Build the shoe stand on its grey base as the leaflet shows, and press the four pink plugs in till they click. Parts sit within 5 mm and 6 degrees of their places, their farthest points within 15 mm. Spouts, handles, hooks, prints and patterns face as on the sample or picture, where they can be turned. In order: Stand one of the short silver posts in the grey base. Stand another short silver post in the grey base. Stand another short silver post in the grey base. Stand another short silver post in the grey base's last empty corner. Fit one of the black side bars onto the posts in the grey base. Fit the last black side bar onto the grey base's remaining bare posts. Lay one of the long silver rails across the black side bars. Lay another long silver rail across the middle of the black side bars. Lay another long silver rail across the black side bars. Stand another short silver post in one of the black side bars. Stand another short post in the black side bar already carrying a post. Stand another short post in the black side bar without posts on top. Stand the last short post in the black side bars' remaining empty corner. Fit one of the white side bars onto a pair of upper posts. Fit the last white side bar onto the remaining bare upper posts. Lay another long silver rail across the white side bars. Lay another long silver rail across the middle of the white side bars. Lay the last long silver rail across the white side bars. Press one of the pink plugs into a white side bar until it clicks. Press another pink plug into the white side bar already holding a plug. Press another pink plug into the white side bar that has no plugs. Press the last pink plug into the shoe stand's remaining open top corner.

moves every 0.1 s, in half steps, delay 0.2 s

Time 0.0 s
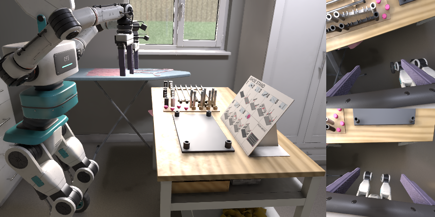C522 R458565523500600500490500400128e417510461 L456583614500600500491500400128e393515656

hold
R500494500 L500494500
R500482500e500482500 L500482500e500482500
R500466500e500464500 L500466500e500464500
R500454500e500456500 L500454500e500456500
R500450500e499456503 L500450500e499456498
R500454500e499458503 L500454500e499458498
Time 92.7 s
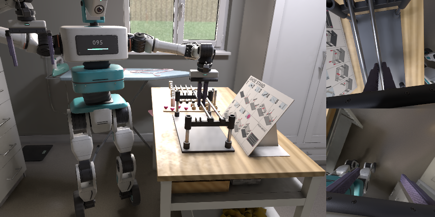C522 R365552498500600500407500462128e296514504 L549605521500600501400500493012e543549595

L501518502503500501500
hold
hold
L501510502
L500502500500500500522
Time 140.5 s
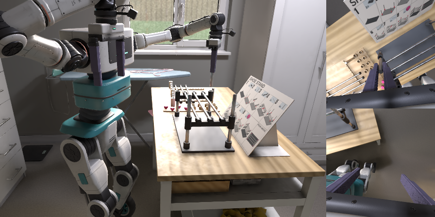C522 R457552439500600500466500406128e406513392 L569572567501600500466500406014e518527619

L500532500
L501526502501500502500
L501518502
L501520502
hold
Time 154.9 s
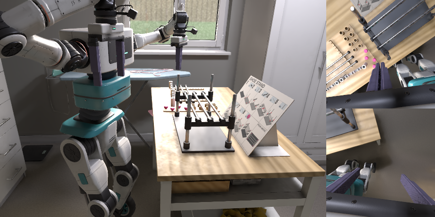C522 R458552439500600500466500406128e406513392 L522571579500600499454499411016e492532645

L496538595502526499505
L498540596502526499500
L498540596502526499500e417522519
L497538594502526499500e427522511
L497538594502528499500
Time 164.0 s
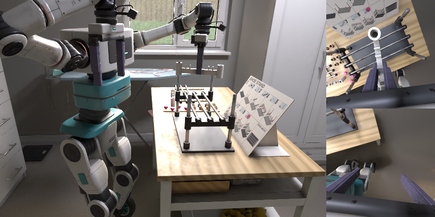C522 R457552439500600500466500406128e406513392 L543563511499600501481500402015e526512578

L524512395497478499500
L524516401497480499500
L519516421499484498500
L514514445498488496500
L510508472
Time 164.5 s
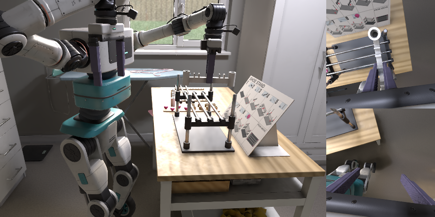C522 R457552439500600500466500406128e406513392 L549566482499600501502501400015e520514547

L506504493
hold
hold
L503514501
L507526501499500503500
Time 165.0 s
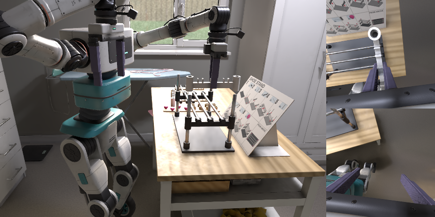C522 R457552439500600500466500406128e406513392 L551568477501600500505500400015e518515543

L505528502
L503526501
L500526500502500499500
L500530500
L500538500503500501500
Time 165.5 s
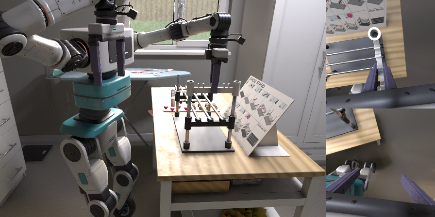C522 R457552439500600500466500406128e406513392 L552574477500600500506500400015e520518544

L500538500
L500528500501498502500
hold
hold
hold
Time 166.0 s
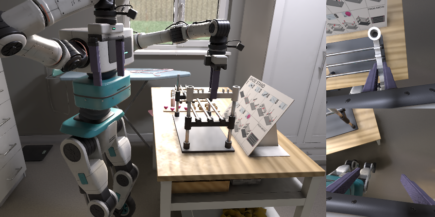C522 R457552439500600500466500406128e406513392 L552579477500600500506500400015e520521544

L500508500
L500502500501498502525e496492502
L500500500e496492502
hold
hold
hold
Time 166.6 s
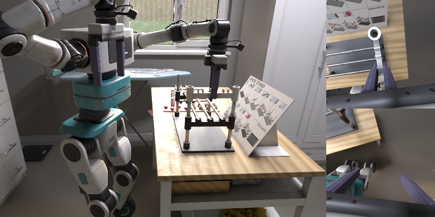C522 R457552439500600500466500406128e406513392 L552579477500600501506501400015e520520544

L500500500500500500500
L498496501
L500472500
L499446503
L498432520500494500500
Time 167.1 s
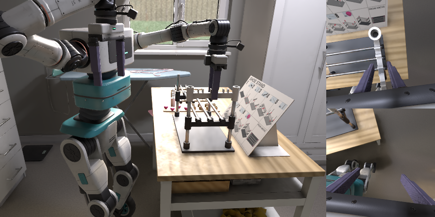C522 R458552439500600500466500406128e406513392 L552576477500600501506501400040e520519544

L499436546500486500495
L499468576500480500500
L496506597501474502492e534492616
L494528606499470503500e529500624
L494534606501470502497
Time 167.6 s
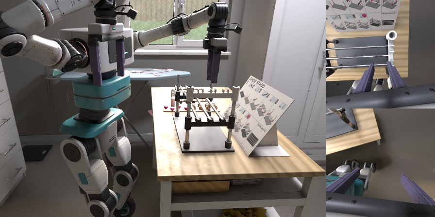C522 R457552439500600500466500406128e406513392 L551565492500600500521500402032e524512561

L493534604501472502500
L495534604501470502500
L495536604501470502500
L495536604501472502500
L495534604501472502500e477514596
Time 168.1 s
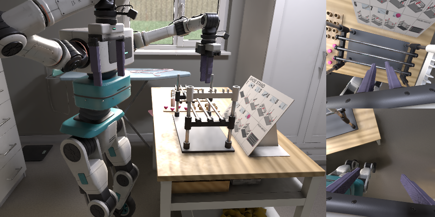C522 R457552439500600500466500406128e406514392 L550575522500600500548500412029e526517593

L495534604501470502500
L495534604503470501500
L495534604503472501500
L495534604501472502500
L497536603501472502500
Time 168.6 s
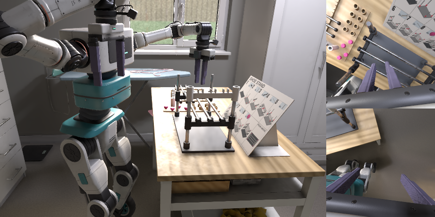C522 R457552439500600500466500406128e406514392 L548584551500600500571500429029e517523619

L496540601502472499500
L494546597502474499500
L496556590501474502500
L497566583501476502500
L497574577502480499500
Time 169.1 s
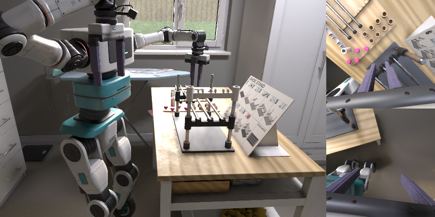C522 R457552439500600500466500406128e406514392 L547597579499600499587500450029e502532639

L496574569502482499500
L496560554500484500500
L498542538500488500500
L499522520
L500506506
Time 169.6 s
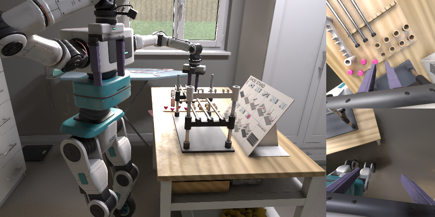C522 R457552439500600500466500406128e406513392 L546614596499600500594501466029e492537646

hold
hold
B500500501
B500500510
B500500526
B500500542
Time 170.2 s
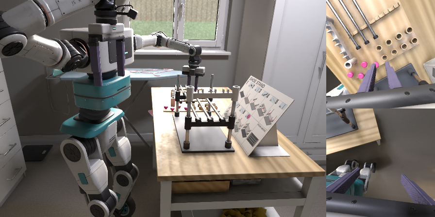C522 R458552439500600500467500406128e408513392 L546615598499600500594501467029e490537647

L499500503 B500500554
R501500502 L499500503 B500500561
B500500562
B500500557
B500500545
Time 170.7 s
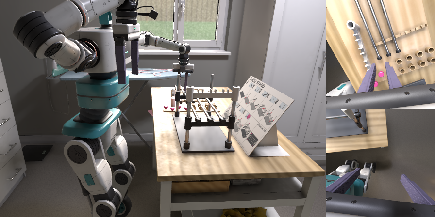C522 R476552449500600500487500401128e436513392 L528615622499600500599501487029e464537659

B500500529
B500500512
R499500498 L501500497
hold
hold
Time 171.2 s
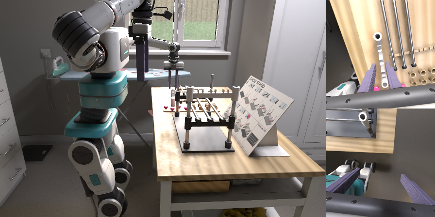C522 R483552455500600500496500400128e449513394 L518615632499600499600500497029e451537662

R500500500 L500500500
hold
hold
L501524502
L503552501502500499500
L503570501
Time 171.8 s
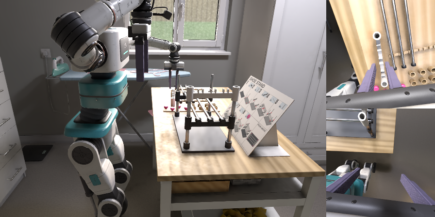C522 R483552454500600500496500400128e448513394 L519617632499600500600501497029e451537662

L500574500
L500562500499500498500
L500544500
L500522500
hold
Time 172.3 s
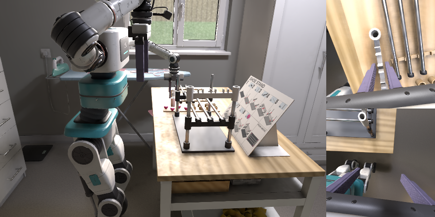C522 R483552454500600500496500400128e448513394 L519634632500600500600500496029e455540661

hold
L500500500500500500471
hold
hold
hold
hold
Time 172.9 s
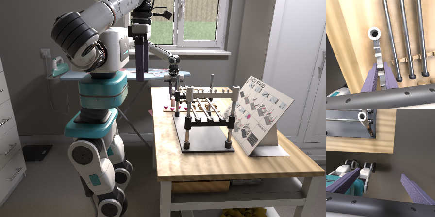C522 R483552454500600500496500400128e449513394 L519635632500600500600500496015e455540661

hold
L500474500
L501444497
L508422482500510500500
L513412464500524500500
L519414451501532502500
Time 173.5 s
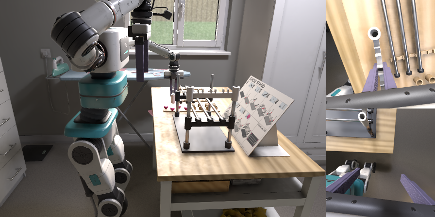C522 R483552454500600500496500400128e449513394 L520625630501600500600499493015e453539662

L523422445501536502500e542480487
L526428442500538500500e545476484
L525430440500536500500e545478484
L523428441500536500500e551478477
L524426443498538501500e548472476
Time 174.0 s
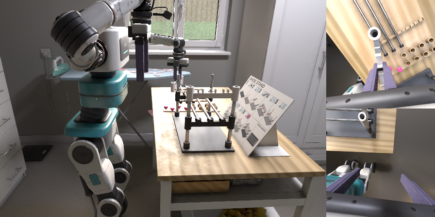C522 R483552454500600500496500400128e448513394 L526603615500600501592500460015e464533658

L524426443498536501500
L524426443500536500500
L523428441500538500500
L525428440500538500500
L526434442500536500500
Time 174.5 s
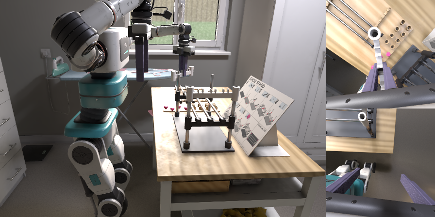C522 R483552454500600500496500400128e449513394 L532582599500600500572500430015e478525650

L524442443500536500500
L524454443500536500500
L524468443499536498500e536474455
L524484443499536498500
L524494443500536500500
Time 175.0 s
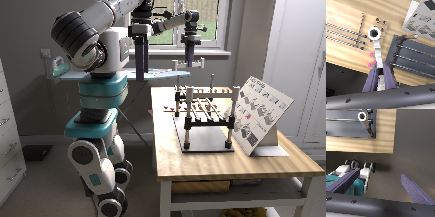C522 R483552454500600500496500400128e449513394 L539567582500600500542500409015e491518637

L524502443500536500500
L524506447499534498500
L519506458499528498500
L511506469500520500500
L507504484500510500500
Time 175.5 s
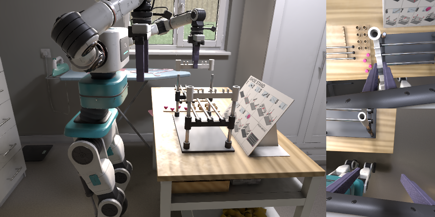C522 R483552454500600500496500400128e449513394 L545567568500600501511501401015e499517625

L502500495
hold
hold
hold
hold
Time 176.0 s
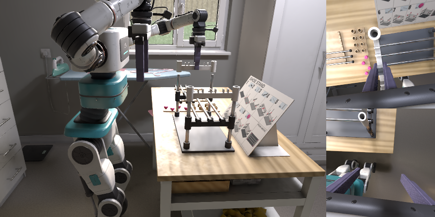C522 R483552454500600500496500400128e449513394 L546568566500600501507501400015e500517623

hold
L499500503
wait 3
L499512498
L499524498498502501500
L500526500
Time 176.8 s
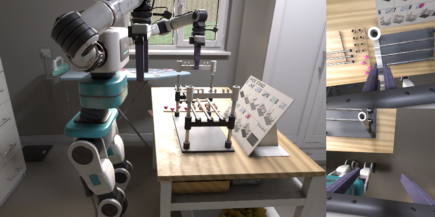C522 R483552454500600500496500400128e449513394 L546569566500600501507501400015e500517623

L500524500
L500526500
L501528502
L501538502e499512507
L501540502e500510504
